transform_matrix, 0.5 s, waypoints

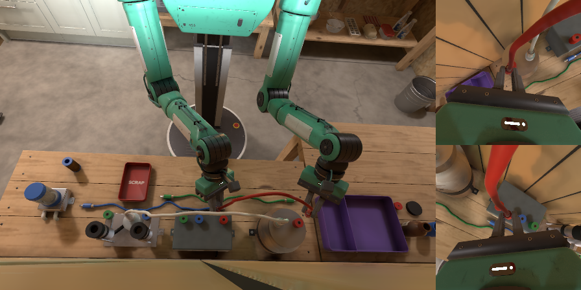R 655 21 177, 55 8 -83, 58 -76 31, 16. L 672 284 241, 56 -10 -82, -57 -76 -30, 16. Base. Camera 800 -24 880, -45 6 -89, -1 100 7
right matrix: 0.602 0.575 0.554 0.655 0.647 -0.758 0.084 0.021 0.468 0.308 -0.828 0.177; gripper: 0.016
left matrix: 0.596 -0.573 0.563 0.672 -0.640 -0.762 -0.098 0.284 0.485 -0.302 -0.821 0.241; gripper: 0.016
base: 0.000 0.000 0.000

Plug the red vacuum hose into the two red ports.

right matrix: 0.673 0.482 0.562 0.673 0.398 -0.876 0.273 0.044 0.623 0.040 -0.781 0.169; gripper: 0.000
left matrix: 0.662 -0.487 0.570 0.689 -0.403 -0.872 -0.278 0.278 0.633 -0.046 -0.773 0.233; gripper: 0.000
